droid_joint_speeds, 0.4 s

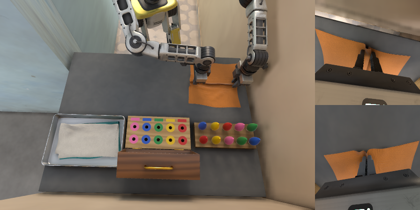R joints 62 9 -74 71 -119 91 -5, 485 -16 794, 0 0 -100, -89 47 0, 2. L joints 76 17 -91 47 -96 77 -88, 583 165 794, 0 0 -100, 88 -47 0, 18. Torso joints 387. Base. Camera 783 -403 1561, -32 18 -93, 44 90 2

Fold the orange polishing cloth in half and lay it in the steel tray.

[0.00, 0.00, 0.00, 0.00, 0.00, 0.00, 0.00, 0.97, 0.00, -0.01, 0.00, -0.02, 0.01, 0.01, -0.01, 0.94, 0.000, 0.000, 0.000, 0.000]
